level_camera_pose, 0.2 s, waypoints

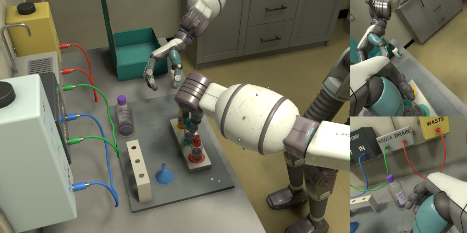R -51 771 1011, 4 64 -76, -100 -1 -5, 48, tips 21 24 153, 30 92 154, 6 92 154. L 38 793 835, -5 100 2, 11 3 -99, 13, tips 22 -39 153, 30 -70 154, 6 -74 155. Base. Camera 901, -1 67 74, 100 2 0
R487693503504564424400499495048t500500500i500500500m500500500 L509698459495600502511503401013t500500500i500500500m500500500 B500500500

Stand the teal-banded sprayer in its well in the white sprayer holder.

R487693503503565424400500495049 L509698459496600502511503401010
